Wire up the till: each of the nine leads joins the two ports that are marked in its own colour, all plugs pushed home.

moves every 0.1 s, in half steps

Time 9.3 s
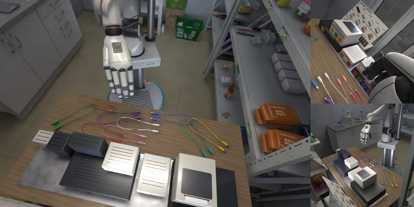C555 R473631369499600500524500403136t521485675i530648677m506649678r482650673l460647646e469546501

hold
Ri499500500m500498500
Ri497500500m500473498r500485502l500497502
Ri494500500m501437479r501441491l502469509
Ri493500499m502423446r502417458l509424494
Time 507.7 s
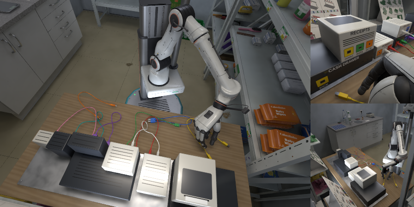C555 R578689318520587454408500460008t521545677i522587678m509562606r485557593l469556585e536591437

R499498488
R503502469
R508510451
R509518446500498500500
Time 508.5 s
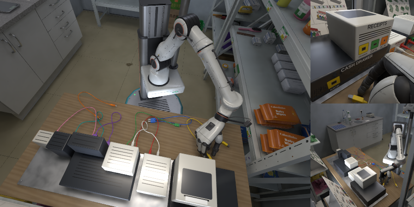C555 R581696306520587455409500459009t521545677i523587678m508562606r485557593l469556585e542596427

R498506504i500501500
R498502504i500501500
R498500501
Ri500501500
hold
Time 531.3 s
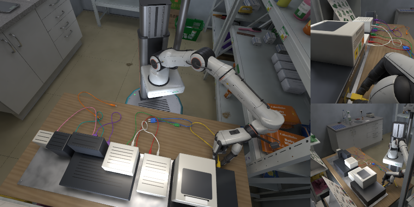C555 R588691296484582446403496523001t521552676i522583678m510564589r486561579l469559572e565625405

R498498497
hold
hold
R498498497t504520493i504478491
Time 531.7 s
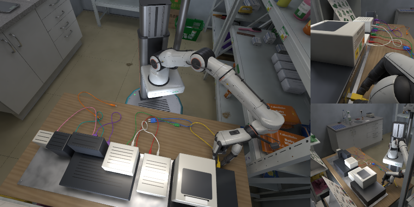C555 R588691295484582446403496523001t521552676i522583678m510564589r486561579l469559572e566625404

R497498495t504521493i504477491
R496498493497500499500t504522492
R497498492i504477491
R496498491498500501500
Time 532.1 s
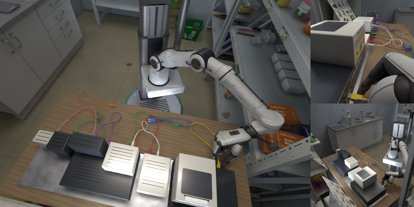C555 R588691295484582445403496523000t521552676i522583678m510564589r486561579l469559572e566625404

R496500491498502501500
R496500491
R497498492497500499500
hold
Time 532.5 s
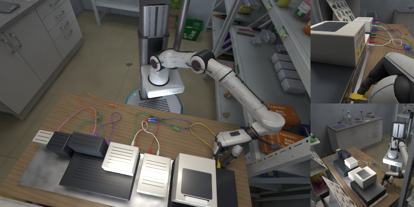C555 R588691294483582445403496524000t521552676i522583678m510564589r486561579l469559572e566627403

hold
R496500493497498499500t505523492i504474490
R494500492496498501500t506524491i505472489
R494500492494498502500t506525491
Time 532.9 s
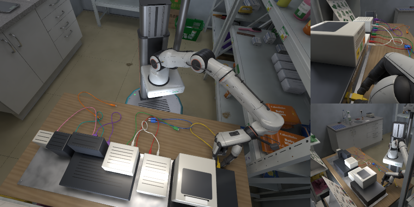C555 R588691294483581444403496524000t520552676i522583678m510564589r486561579l469559572e566626404

R494500492494498502500
hold
hold
R497498495t505519494i504479493
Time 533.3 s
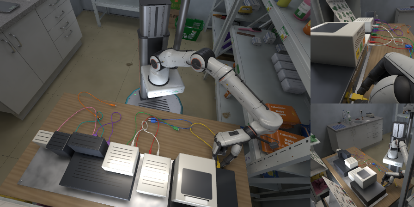C555 R588691294483580442403496524000t520553676i522583678m510564589r486561579l469559572e566625404

R500498500t502506498i501493498
R500498500t500499500i500501500
R498498501
R499498510502498499500t500498500i500501500
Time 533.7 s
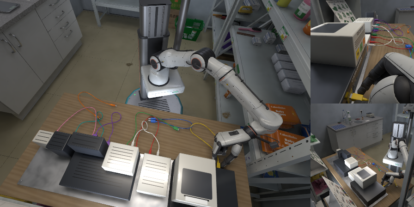C555 R588691294483579442403496523003t520551676i522586679m510564589r486561579l469559572e566625405

R499500520506500498500t500498500i500502500
R499500524506500498500t500496500i499503500
R499500520506500498500t500497500
Rm500500503r500498503l500499502
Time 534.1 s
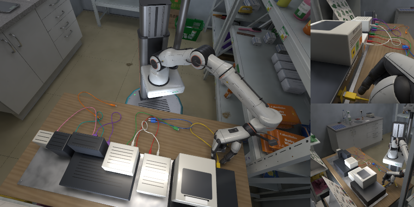C555 R589692298484582445403496523008t520547676i522588679m510564589r486561579l469559572e565622406

R498500504t501498500m500498509r500497509l501497508
Rm499499506r500499507l500499506
Ri500499499m499499509r500499504l500499503
Rt501502500i501495499m499499510r500499507l501499506
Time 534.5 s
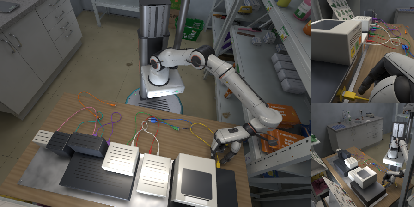C555 R589692298484582445403496523009t521545676i522588678m509562599r486558587l469557579e565623406

R498496501t500504501i501493500
R498494501i500495500
Rt500504500i500495500
Rt500506500i501494500
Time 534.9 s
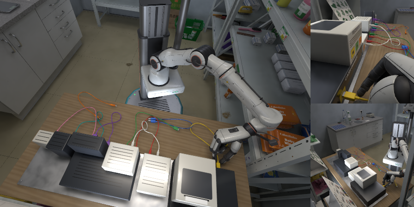C555 R589692298484582445403496523001t521549677i522582678m509562606r486557594l470556584e565623406

hold
Rt500505500i501494500
R497498499t500505500i500499500
R498498497t500504499i500495499
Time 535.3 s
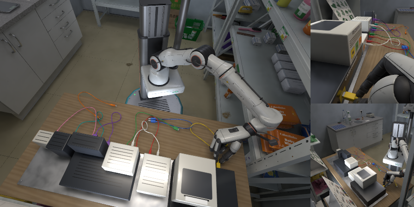C555 R589692298484582445403496523000t521554677i523578679m509562606r486557594l470556584e565623406

R497498495t501510496i502488496m500500497r500500498l500500498
R496498493t502516495i503481494m500499495r500500496l501500496
Rt503519493i504479492r500500496
Rm500500495r500500496l501501496
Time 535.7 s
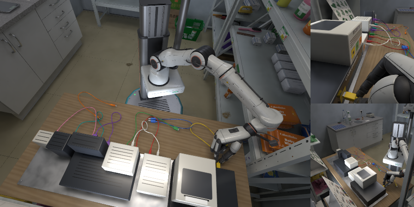C555 R589692298484582446403496523000t521556677i523577679m509561601r486557590l470556581e565623406

Rm501500495r500500496l501501496
Rr500501496
Rm500500496r500501496l500501497
R496496493500498500500m500500496r500501496l500501497
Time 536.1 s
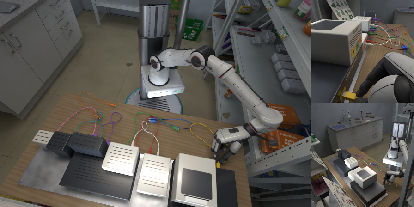C555 R589692298484582446403496523000t521556676i524577679m509561595r486558585l470557576e565623406

R494496492503498501500
R495496489503496501500m500501496r499501497l500501497
R495496489502496499500
R495494489m500501497r499502498l500501498
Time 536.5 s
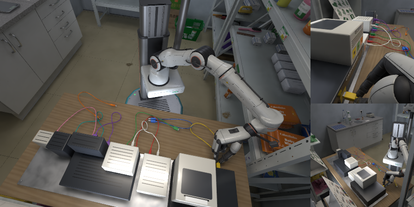C555 R588691298484584448403496522000t521556676i524577679m509562591r486558581l469559573e565623406

R495496489500498500500m500502498r500502498l500501499
R496498491
hold
hold
R497498488
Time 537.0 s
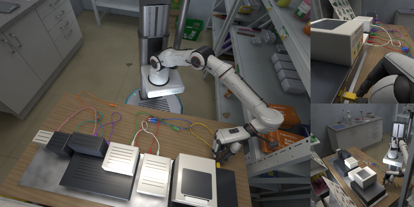C555 R588691298484584448403495522000t521556676i523577679m509564589r486560580l469559572e565623405

R497498488499500498500
R496498486499502498500
R497496485
R497498485498500501500
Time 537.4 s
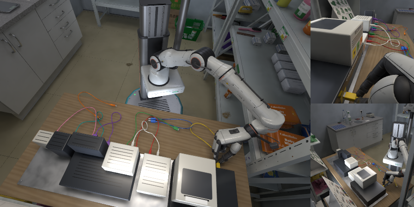C555 R588691298484585449403496524000t520557676i523578679m509564589r486560580l469559572e565625404

hold
hold
hold
R496498486
R494498484498500501500
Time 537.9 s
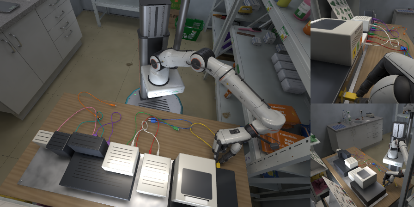C555 R588691297483585449403496524000t520557676i523578679m509564589r486560580l469559572e566625404

R495498482
R495498482500500500500
hold
hold
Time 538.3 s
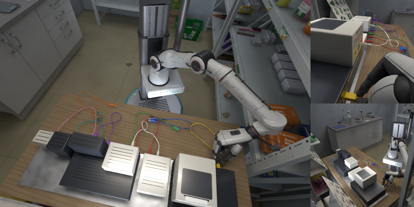C555 R588691296483585450403495526000t520557676i523578679m509564589r486560580l469559572e566627403

hold
R496498486
R494498484
hold
R494498484
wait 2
R493498483
hold
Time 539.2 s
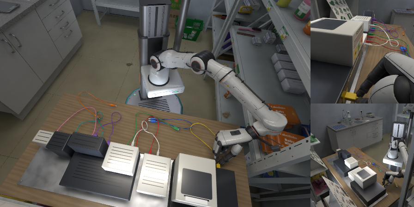C555 R588691296483585451404496526000t519557676i523578679m509564589r486560580l469559572e566628402

R492496481
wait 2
R494498492t503515495i503482493m500500501r499501500l500500501
R496498501t503503498i501493497m500500503r500498503l501499502
R497498502t502491500i499507499m500499508r500498507l501498506
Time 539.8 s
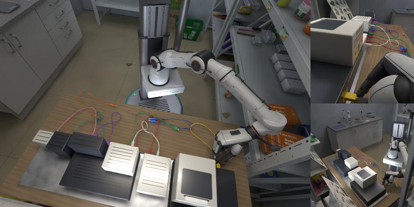C555 R588691296483585450403495525000t520556676i523577679m509564590r486560581l469559573e566627403

R497496499t502488500i499512499m500498509r500497512l501497507
Rt501487501i498514500
Rm500500503r500500506
Rt500498500i499502500m499500503r500500503l500500502
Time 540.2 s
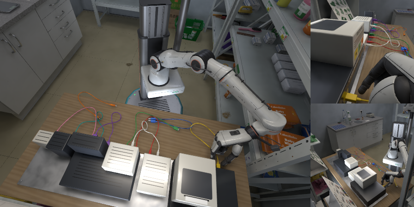C555 R588691296483585450403495525013t521542677i522591678m509562599r486557592l469556580e566627403

Ri500499500m499500503l500500502
Rm500500503r500500501l501500502
Rm500500503l501500502
Rm500500503l501500502
hold
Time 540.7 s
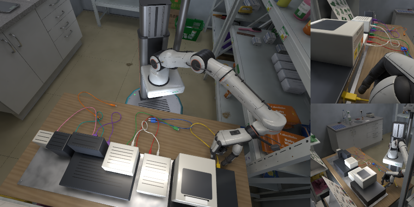C555 R588691296483585450403495525012t521543676i522590678m509562604r486557594l470556583e566626403

R499496506t500502500i501498500m499500502l500499501
R503482519500498500500m499500500r500500499
R507466536501494502500t500507498i501492498m499500497r500501497l500500498
R508462545503484505500t500501500i500499500m499500500r500500499l501500500
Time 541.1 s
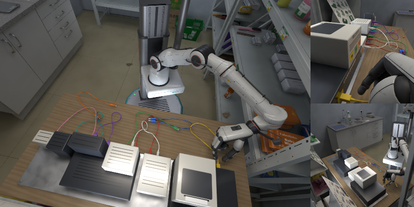C555 R589686301484585449402494521005t521547675i523585677m508562603r486557592l469556583e565622407

R507472546506474506500t501505499i501494499m500500499r500500499l501500499
R506482542509470506500t500497501i500503501m500500502r500500502l500500502
R503488534509468506500l500500501
R504492531506466506500r500500501
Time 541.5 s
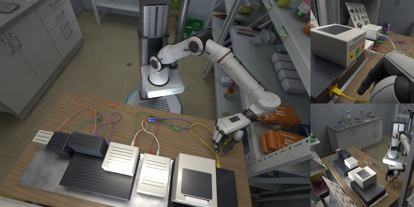C555 R592683309492587451401489497008t521545676i523587678m508562605r486557594l470555584e560610417

R502494532507466503500
R502494532506466501500
R503496529506466501500
R502496532506466498500
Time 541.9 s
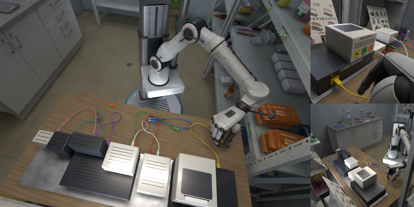C555 R594683316503589454405488471009t521545676i523587678m508562605r486557594l470555584e552600427

R501498531505466497500
R501498531504464495500
R502500532503464493500
R502498535502466492500
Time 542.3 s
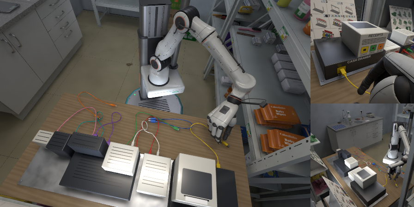C555 R595684322516590459414492449009t521545676i523587678m508562605r486557594l470555584e542593437

R503500537503468491500
R505504540503466491500
R505510540503468491500
R502518532504478495500
